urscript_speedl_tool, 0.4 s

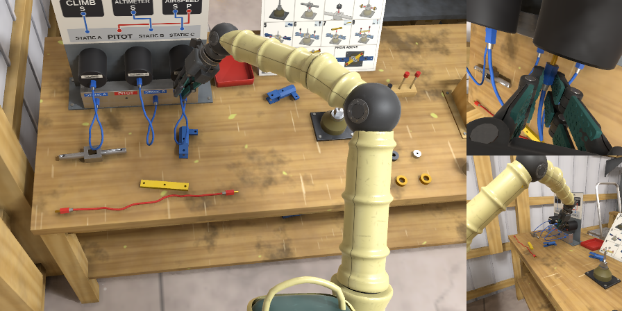R -49 1206 954, -50 86 -7, 86 50 10, 13. Camera 1354, 7 85 52, 100 -9 0

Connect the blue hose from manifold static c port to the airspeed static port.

speedl(in_tool([0.017, 0.000, 0.013, 0.00, 0.00, 0.00]), a=5)
rq_move(254)
